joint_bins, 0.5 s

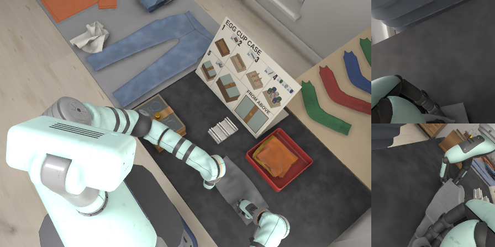R joints 15 24 -20 81 92 -89 -52, 383 -170 14, 0 4 -100, 1 100 4, 3, tips 14 33 104, 17 49 105, 3 49 105. L joints 38 10 -64 81 63 -99 -48, 372 4 25, 57 29 -77, 61 47 64, 0, tips 13 -37 103, 18 -45 104, 3 -46 105. Torso joints 341. Base. Camera 87 -229 1228, 24 36 -90, 82 -57 0

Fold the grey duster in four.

128 128 128 128 128 128 128 59 128 122 128 128 131 128 128 131 128 128 129 128 129 128 128 127 0 128 128 128 128 128 128 128 128 128 128 128 128 128
